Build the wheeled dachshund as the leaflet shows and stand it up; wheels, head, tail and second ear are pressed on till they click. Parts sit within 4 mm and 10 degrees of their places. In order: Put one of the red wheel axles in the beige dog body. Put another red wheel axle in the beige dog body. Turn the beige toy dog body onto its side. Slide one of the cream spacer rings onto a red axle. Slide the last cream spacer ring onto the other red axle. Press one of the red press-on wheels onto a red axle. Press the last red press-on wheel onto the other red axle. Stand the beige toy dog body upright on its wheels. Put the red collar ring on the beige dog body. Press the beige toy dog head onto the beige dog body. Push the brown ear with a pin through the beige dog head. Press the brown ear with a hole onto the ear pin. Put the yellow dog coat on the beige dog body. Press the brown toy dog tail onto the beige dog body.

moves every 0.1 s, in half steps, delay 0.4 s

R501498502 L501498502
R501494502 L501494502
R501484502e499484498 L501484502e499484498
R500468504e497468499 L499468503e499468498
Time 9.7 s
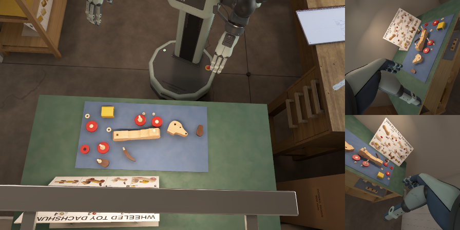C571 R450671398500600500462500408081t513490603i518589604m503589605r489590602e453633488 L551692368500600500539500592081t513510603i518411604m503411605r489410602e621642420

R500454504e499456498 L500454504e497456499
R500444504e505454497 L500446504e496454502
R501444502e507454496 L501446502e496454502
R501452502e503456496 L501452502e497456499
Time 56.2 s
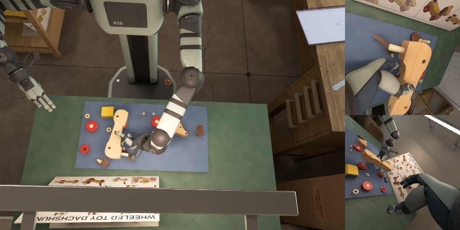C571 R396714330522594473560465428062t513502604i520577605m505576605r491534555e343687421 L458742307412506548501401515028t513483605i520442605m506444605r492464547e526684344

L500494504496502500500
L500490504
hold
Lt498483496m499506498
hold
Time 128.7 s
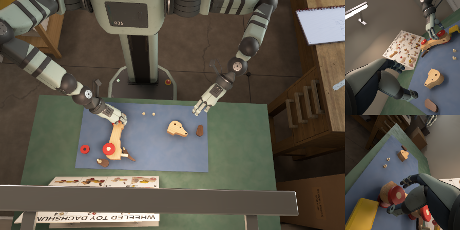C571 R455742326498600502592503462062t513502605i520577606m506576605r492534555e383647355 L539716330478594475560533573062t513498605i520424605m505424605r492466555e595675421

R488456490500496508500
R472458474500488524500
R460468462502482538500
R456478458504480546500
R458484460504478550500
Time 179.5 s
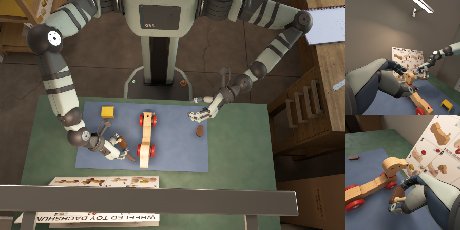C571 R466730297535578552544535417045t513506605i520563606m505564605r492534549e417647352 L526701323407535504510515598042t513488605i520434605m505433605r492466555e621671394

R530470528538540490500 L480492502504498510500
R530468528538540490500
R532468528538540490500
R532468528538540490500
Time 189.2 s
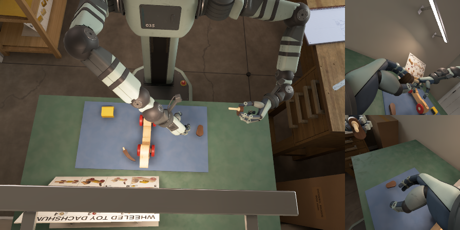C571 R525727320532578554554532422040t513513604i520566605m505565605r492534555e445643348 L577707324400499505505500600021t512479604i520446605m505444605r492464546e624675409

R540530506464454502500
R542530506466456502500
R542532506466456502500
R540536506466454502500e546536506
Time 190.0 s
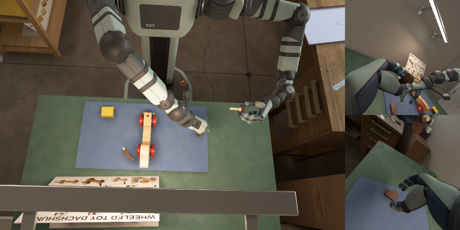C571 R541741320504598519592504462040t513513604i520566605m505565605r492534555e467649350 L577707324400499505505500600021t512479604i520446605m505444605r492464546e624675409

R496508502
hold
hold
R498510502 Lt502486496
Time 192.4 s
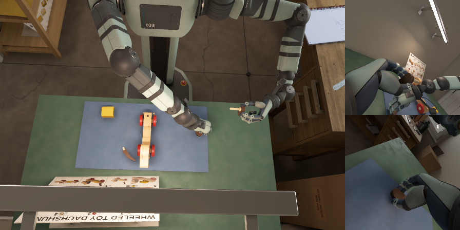C571 R546756321501600501599500487023t513520605i520555606m505556606r492534555e470665348 L577707324400499505505500600021t513479604i520446605m505444605r492464546e624675409

R498482506500502500500t501515496i499493498m499491497 L484502496
R498470514502504498500r500500498 L468508488
R496474536506510492500r500500498 L448514478
R488486558514518484500i499493498m500492497r500500498 L434518472e492512454
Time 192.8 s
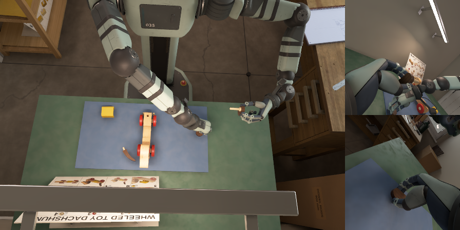C571 R546756321501600501599500487021t513522604i520555605m506556605r492534553e470665348 L577707324400499505505500600021t513479604i520446605m505444605r492464546e624675409

R460486554520526476500 L424520469
R432478535524532470500r500500498 L424522469502498500500
R412470505528536468500 L424520467
R404470483530536468500 L426522469
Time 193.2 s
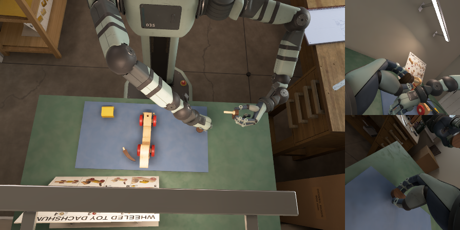C571 R546752326504600504598497482021t513522605i520555605m505556605r492534551e468661347 L570710320400499505505500600021t513479604i520446605m505444605r492464546e623675404

R404472471528534466500r500501498 L428522469500498500500i498508497
R408474471528532466500 L428522469
R412474473528532466500 L428522469500496500500
R414474473528532466500 L426522469
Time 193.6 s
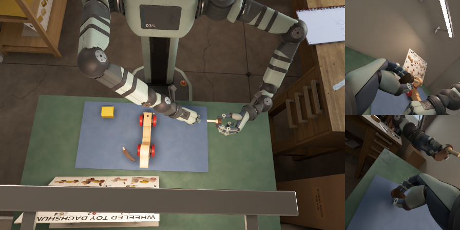C571 R533747330527594518589482457021t513522605i520555605m505556605r492534549e447660343 L555715313400499504504499600021t513479604i520446605m505444605r492464546e621678393

R414476473528532464500e400544541 L426522471
R414476473528532464500 L426520469500498500500
R412476473528532464500 L426522469e454534452
R414474473528530462500 L426522469
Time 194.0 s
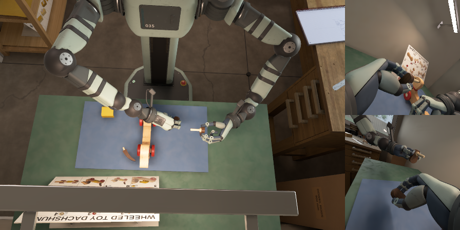C571 R515741324554580526570474433021t513522605i520555605m505556605r492535547e422666346 L540720306400498502502499600021t513479604i519446605m505444605r492464546e615682381

R414474473528530462500 L428522469500498500500
R412474473528530462500 L428520469
R410474473528530462500 L432520471
R410474467528530460500 L440516472500498500500
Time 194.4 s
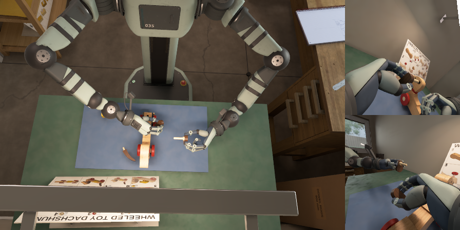C571 R497735317578557524545475415021t513522605i520555605m505556605r492535547e402674356 L524725299400498502502499600021t513479604i519446605m505444605r492464546e606688370

R424478449526528460500 L456514482
R445486430524526462500 L472508490
R479500424520522470500 L488502494
R512514432516516478500
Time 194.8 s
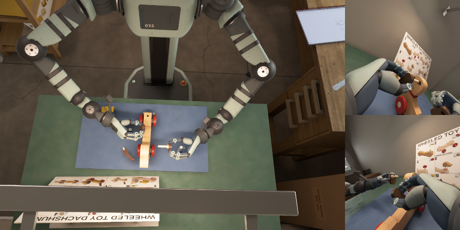C571 R479729310595529514520485403021t513522605i520555605m505556605r492535547e391679366 L510730292400498501501499600021t513479604i519446605m505444605r492464546e595694361

R532522458510510486500 L502500502
R534524486
R522514500
hold
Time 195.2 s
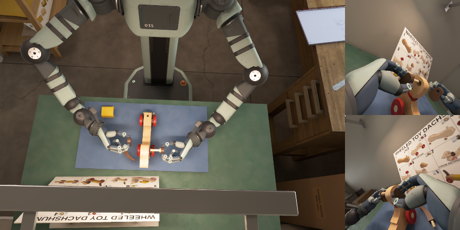C571 R470727296600504501501498400021t513522605i520555605m505556605r492535547e390687368 L504732289400498500500498600021t513479604i519446605m505444605r492464546e589696358

hold
hold
hold
hold
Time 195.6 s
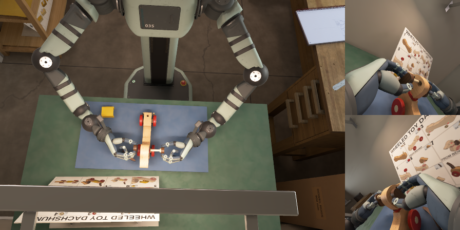C571 R475731292600499498498501400021t513522605i520555605m505556605r492535547e397693364 L505732290400498500500498600021t513479604i519446605m505444605r492464546e589697358

R502498504 L502498502
hold
R502498502
Lt500485496i500507498
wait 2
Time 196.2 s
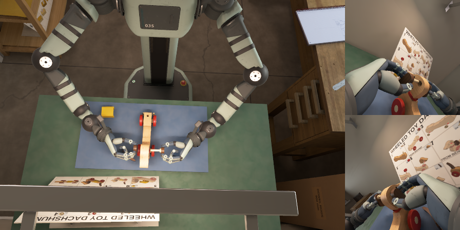C571 R475731292600500498498501400021t513522605i520555605m505556605r492535547e397693364 L505732289400498500500498600021t513479604i519446605m505444605r492464546e589697358

R502496502496500502500 L498500504500502502500
R506494500492502504500 L496502504500504504500
R510494498488502506500 L492506504498506506500
R512496500490502504500 L490504504
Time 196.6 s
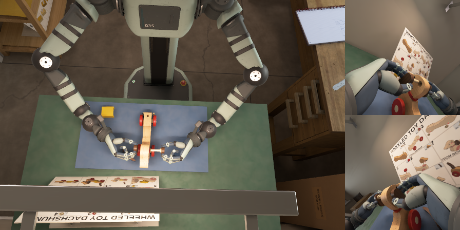C571 R476731292600500498498501400021t513522605i520555605m505556605r492535547e397693364 L505732289400498500500498600021t512479604i520446605m505444605r492464546e589697358

R510498500 L488502504500502502500
R508498502 L488498504
L488498504
R502498504500500502500 L488498504
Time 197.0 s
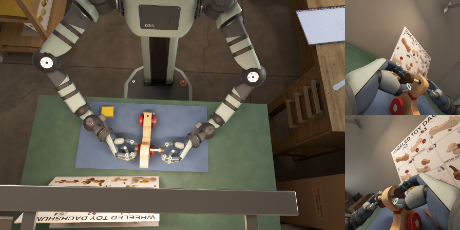C571 R477730291600502497497495400021t513522605i520555605m505556605r492535547e398693363 L504733290400495503503499600021t512479604i520446605m505444605r492464546e587698358

L488498504
L490498502
L488498502
L488498502t502485497
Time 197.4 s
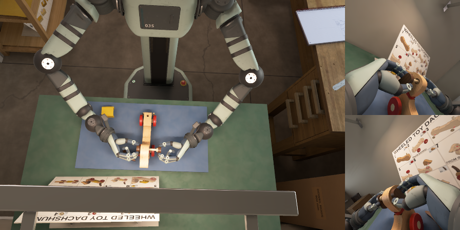C571 R478730291600503496496494400021t513522605i520555605m505556605r492535547e399693362 L501733290400495503504499600021t512479604i520446605m505444605r492464546e585699357

L488498504
Rt500514496m500491496r500501500 L490498504
L492498502
hold
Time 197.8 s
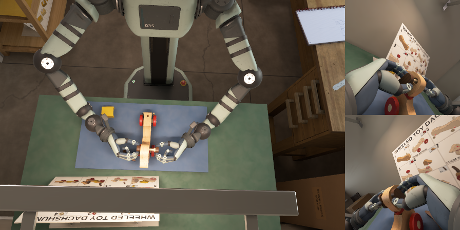C571 R478730291600503496496494400021t513522605i520555605m505556605r492535547e399693362 L499733290400495503504499600021t512479604i520446605m505444605r492464546e584700357

hold
hold
R502498500t501520494i499492498m499490496 Lt502480494i499510497m500509497
R502498498502496502500t501523492i499491497m499488495 L496498502500502496500t503477492i498511496m500511496
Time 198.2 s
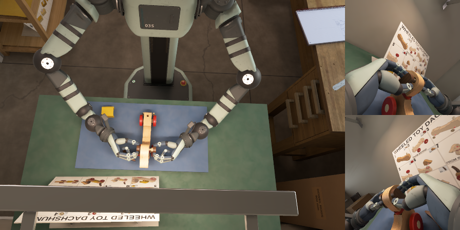C571 R478730291600503496496494400021t513521605i520554605m506555605r492536547e399693362 L497733290400495503504499600021t512479605i520446605m505444605r492464546e583700356

R504498498 L492496502500502494500t503476492i498512496
R502498500502498502500t502523492i499490497 L490496502
R502498502 L490498502m499511496
L488498502
R504496502 L490498502
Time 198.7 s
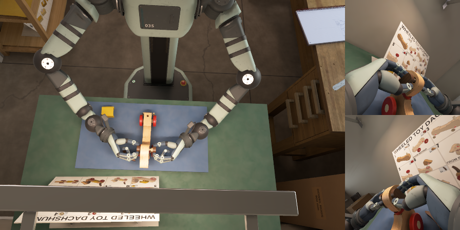C571 R478730291600504497497495400020t513522604i520554605m506555605r492536547e399693362 L496733290400496504504499600021t513479605i520447605m506444605r492464546e583699356

R508496502 L488498504
R510498504 L488498504
R514498504 L484498504
L484498504
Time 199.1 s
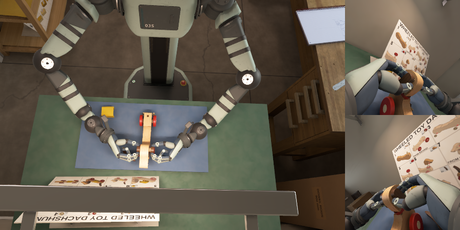C571 R479730290600505498498496400020t512522604i520554605m506555605r492536547e399692362 L494733290400497504504499600020t513478605i520446605m506445605r492464546e582699355

L484498506500502500500
R512498504
hold
hold
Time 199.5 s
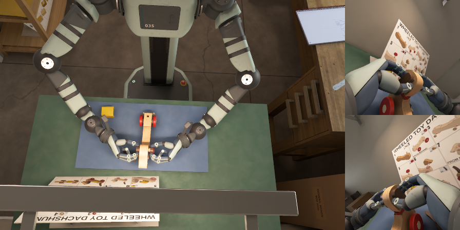C571 R479730290600505497497496400020t512522604i520554605m506555605r492536547e399692362 L494733290400497504504499600020t513478605i520447605m505445605r492464546e581699355

Rt504528489i498488496m499485493 Lt502471489i498514495m499513495
R514498504t504529489 L488498506t502470488i498515495
R516498504i498487496 L486498506
R518498506 L484500506
R518498506
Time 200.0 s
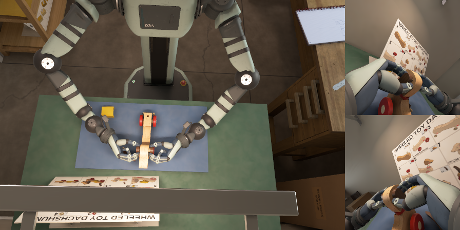C571 R479730290600505497497496400020t512522604i520554605m506555605r492536547e399692362 L493732290400498504504499600020t513478605i520447605m505445605r492464546e581699355

hold
hold
R516498506500494500500 L482500506502506500500
R510498508502494500500 L482500504504508500500
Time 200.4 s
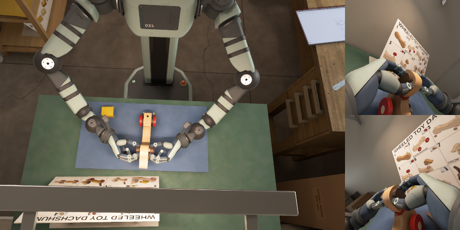C571 R479730290600505497497496400019t513522604i519553605m506555604r492536547e399692361 L493732289400498504504499600019t513478605i519447605m505445605r492464546e581699354

R508498508 L482500504502508500500
R504498506
R502498506
R500498506
hold
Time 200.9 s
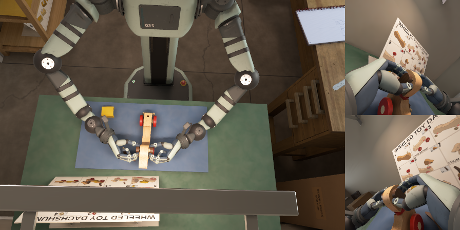C571 R479730290600505498498496400019t513522604i519553605m506554604r492536547e399692361 L493732289400498506506498600019t513478605i519447605m505445605r492464546e580698354

hold
hold
R506498504
L494502506t500484496i499508498m500507498
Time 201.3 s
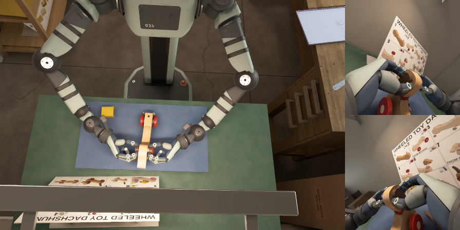C571 R478730290600505499499497400019t513522604i519553605m506554604r492536547e399692362 L492732289400498508508498600019t513478605i519447605m505445605r492464546e579698354

R504498504 L498502506t501500500i500501500m500501500
R502498504 L502502504t500501500i500499500m500499500
R500498504500498500500 L504500504
R498498504 L506500504t499500500i500499500m500499500
R496498502 L506498504t499500500i500499500m500499500
R496498502 L506498502t499504500i500495500m500495500
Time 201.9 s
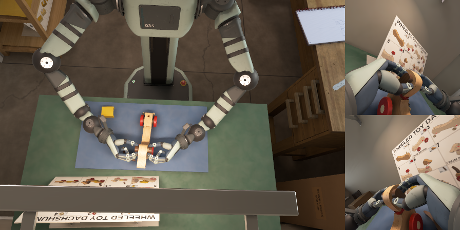C571 R477730290600505499499497400019t513522604i519553605m506554604r492536547e399691362 L492732289400498508508498600022t514480605i520446606m505445605r492464546e579698354

R496498502 L506498502t499507499i500490499m500492499r500501504
R496498502 L508498502t500505500i500492500m500493500r500503505
L514498502t500502500i500496500m500497500r500502506
R498498504 L522498502r500501505
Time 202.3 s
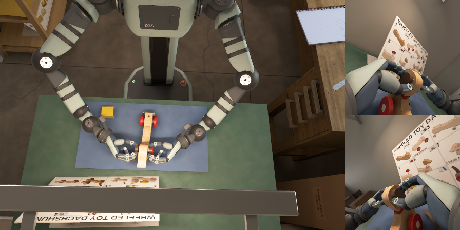C571 R477730291600505500500497400019t513522605i519554605m506554604r492536547e398691362 L492733290400498508508498600025t513481605i520444606m505443605r492464546e580698354

L526498502t500499500r500500504
L520498502
R502498502
hold
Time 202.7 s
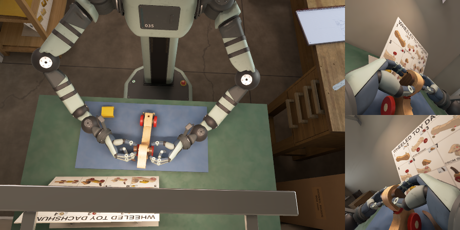C571 R476730290600505500500497400019t513522605i519554605m506554604r492536547e398691362 L495733289400497508508498600038t513486605i520436605m505436605r492467552e581698354

hold
hold
R500498504498502500500 Lt500496500i500504500m500503500
Lt500494500i500505500m500505500
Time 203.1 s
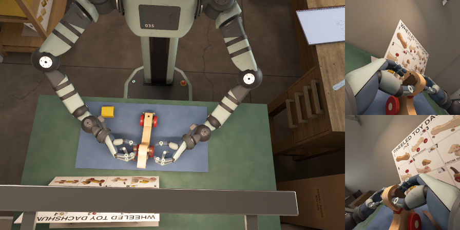C571 R476730291600505500500497400019t513522605i519554605m506554604r492536547e398691362 L498733289400497508508498600037t513485605i520436605m505436605r492466555e583698355

R500498502498504500500 L500496502i500505500
R500498502498504500500 Lt500495500i500505500m500505500
R498498504498504500500 L498494502t500495500i500505500m500505500
R498498504498504500500 Lt500495500i500505500m500505500
R498498504498504500500 Lt500495500i500505500m500505500
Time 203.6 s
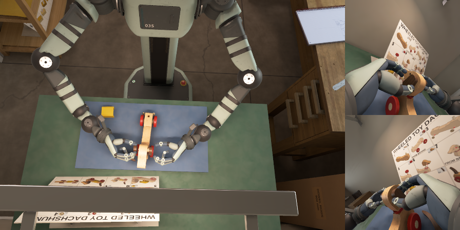C571 R476730291600505499499496400019t513522605i519554605m506554604r492536547e398691363 L498733289400497508508498600031t513483605i520439605m505438605r492466555e583698355

R500498502498504500500 L500496502t500495500i500505500m500505500
R500498502498504500500 Lt500495500i500506500m500505500
R500498504 L500496502t500494500i500506500m500505500
L498496502t499494500i500506500m500505500
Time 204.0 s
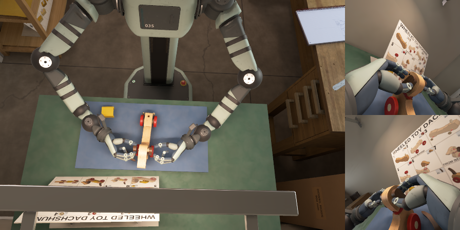C571 R476730291600505496496495400019t513522605i519554605m506554604r492536547e397692363 L497732289400497508508498600020t513477605i520445605m505444605r492466555e583697355

R500498502500502500500 L494496504t499494500i500506500m500505500
L492498504t500494500i500505500m500505500
L492498504t500496499
L492498504t501490497i499506498m500505498
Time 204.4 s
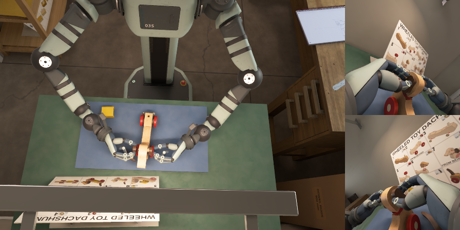C571 R475730291600505493494494400019t513522605i519554605m506554604r492536547e397692363 L497732289400497508508498600008t513471605i520451606m505450605r492466555e583697355

L492498504t502484493i498509496m499507496r500499498
Lt503474487i496513494m499512493r500500497
Lt504472485i496513493m499512492
Li495512494m500512493r500500498
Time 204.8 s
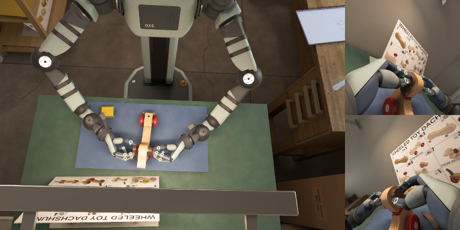C571 R475730291600505492493494400019t513522605i519554605m506554604r492536547e397692363 L496731289400498508508498600000t513465605i520457606m505456605r492466555e582697355

Lm500510494r500500498
Lt504480488i496512494r500500498
R502500504500504498500e500510504 Li496512494r500500498
R504500506502508496500e500514506 L500498502r500500498
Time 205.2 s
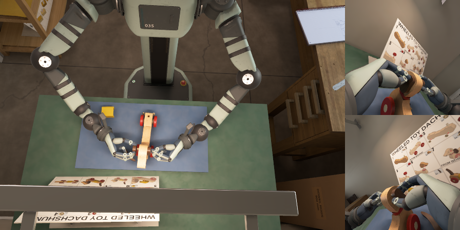C571 R475730291600505492493494400019t513522605i519554605m506554604r492536547e397692363 L495731290400498508508498600000t513457602i521461604m504459603r492466553e582697354

R506500506 Lr500499498
R508498504 Lr500499498
R508498502500502500500
R506498500 Lr500499499
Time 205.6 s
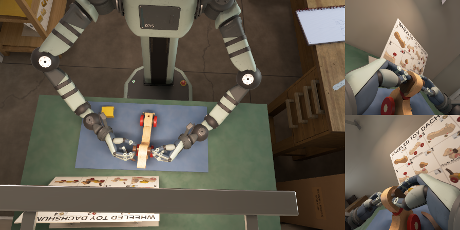C571 R475730291599504491491494401019t513522605i519554605m506554604r492536547e397692364 L495731290400497508508498600000t513455601i520461604m504460603r492466550e582697354

Lr500499499
R502498502
Lr500499499
hold
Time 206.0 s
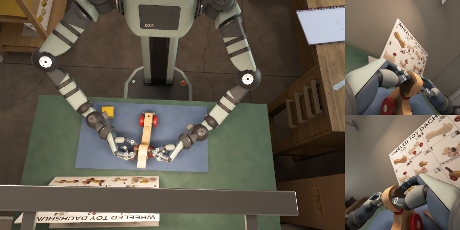C571 R477730291599503488488495401019t513522605i519554605m506554604r492536547e397693364 L495731290400497508508498600000t513455601i519460604m504460603r492465548e582697354

L500498502
R504498502t503530488m498486495
R508498502 L498498502
R508498502 L496498504
R510498502 L496498504
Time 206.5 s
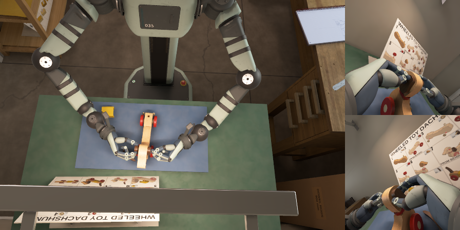C571 R477730291599503488488495401019t513522605i519554605m506554604r492536547e397693364 L495731290400497508508498600000t513455601i519460604m504460603r492464547e582697354

R512498502 L494498504
R514500502 L490498504
hold
hold
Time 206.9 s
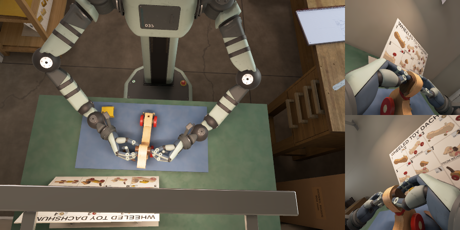C571 R478730291599503488488495401019t514522604i519554605m504555605r492536547e398693364 L494731289400497508508498600000t513455601i519460604m504460603r492464547e582697354

hold
R508498504t502529488i499487495 L494498508
R504498504 L498498506
R500498504 L502498506
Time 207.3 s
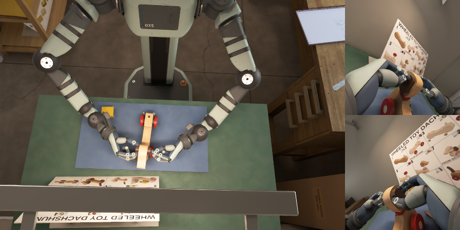C571 R478730290599503488488495401019t514522604i519554605m504555605r492536547e398694363 L494731289400498508508498600000t513455601i519461604m504460603r492464547e581697354

R498498502 L506500504
hold
hold
hold
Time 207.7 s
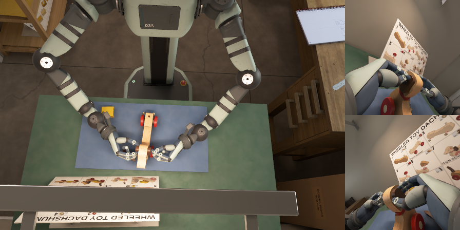C571 R478730291599503488488495401019t514522604i520554605m504555605r492536547e398694364 L495731289400497508508498600000t513455601i519460604m504460603r492464547e582697354

Rt501522492i499491497m500489496 L522498500
Rt500508498i500497499m500496499 L544498500500500498500t502493495i499503498m501501498r500501502e526498514
Rt500499500i500501500m499500500 L560496506498500496500t500515502i501488501m500485502r500502505
Rm500501500 L566492514494502490500t500527504i502475502m501479502r500501506
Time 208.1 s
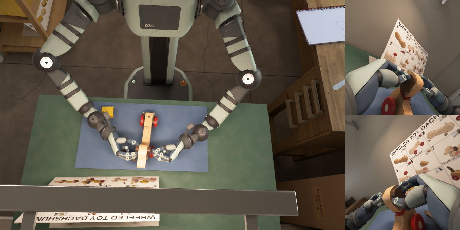C571 R478730291599503488488495401019t513522604i520554605m504555605r492536547e398693364 L495731289400497508508498600000t513455601i519460604m504460603r492464547e582697355

Ri500501500 L570486525488504480500t499532504i501479501m501476502r500502507
R498500504t500500499i500501500m500501500 L572480537482506468500t500527503i500482500r500501505
R480498506t500498500i500503500m500503500 L572478543478506460500i499492499
R462498508t500494500i500507500m500507500r500499502 L572476545474508456500
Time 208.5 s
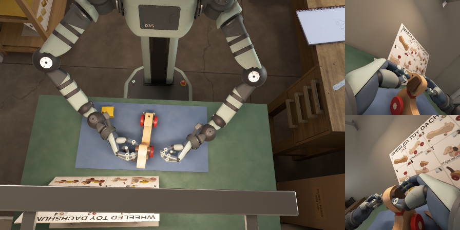C571 R478730291599503488488495401023t513520605i521555605m504556606r492536547e398693364 L504731290400500508508498600000t513456600i520456604m504456603r492465550e587696357

R446496512500500502500t500492500i499509500m500510499r500498505 L570474547472510454500m500499500
R442498516500498506500t499491500i499511500m501511500r500498506 L568474545472510452500
R436500526500498520500t499490500i499511500m501511500r500499505 L568476545472508452500e548438564
R434502534500496536500t500491500i500510500m501509500r500500504 L568476545470508452500
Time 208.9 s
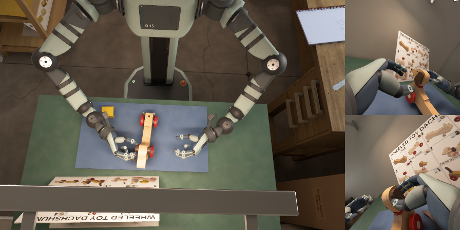C571 R475730291599503488488495401026t513519604i521557605m504558606r492536547e397693364 L519728297404525511513509599040t513487605i521434605m506434605r492466555e600683362

R432504540500496546500t500494500m500505500 L566478546470510452500
R434504542502496552500 L566476546470510450500
R436504540502496554500 L566478548470510452500
R438504538502496554500 L566478548470510454500
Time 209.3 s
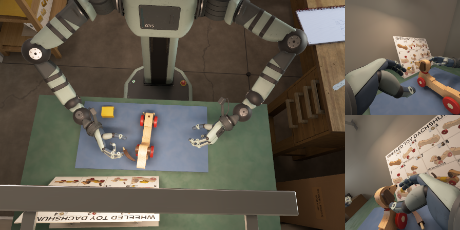C571 R463731295599513489490494401050t513508605i520570605m505571606r492534553e390689369 L534725306418557508525523594042t513488605i520433605m506434605r492466556e611668374

R442504540504496552500 L566480548470510456500
R444504538504496554500 L566480548472510458500
R446504538504496554500e480478550 L562482546476508462500
R446506538504496554500 L556482542478506466500
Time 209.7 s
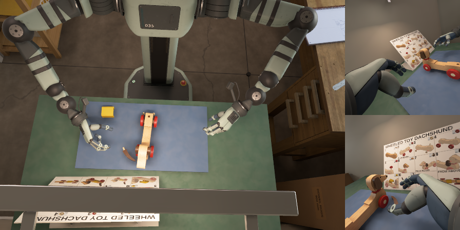C571 R449733303588548492495492400058t513504605i520575605m505574605r492534555e380675380 L549721316443582497541531586042t513488605i520433605m506434605r492466556e619661391

R444508536504498554500 L544488532484506476500e498552544
R442508536504498554500 L532492522490504484500e496530524
R442508538504498554500 L518496512e498510510
R442508540504498552500 Le500500504
